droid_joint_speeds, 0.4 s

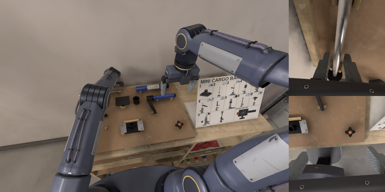R joints -3 6 14 96 -21 84 20, 392 -212 324, 0 0 -100, 0 -100 0, 110. L joints -22 79 -31 43 -23 64 117, 692 175 48, 18 50 -85, -98 1 -20, 25. Torso joints 514. Base. Camera 50 -14 724, 64 -11 -76, -17 -99 0

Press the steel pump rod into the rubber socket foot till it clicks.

[0.00, 0.00, 0.00, 0.00, 0.00, 0.00, 0.00, 0.00, -0.01, 0.00, -0.01, 0.01, -0.01, -0.01, 0.02, 1.00, 0.000, 0.000, 0.000, 0.000]
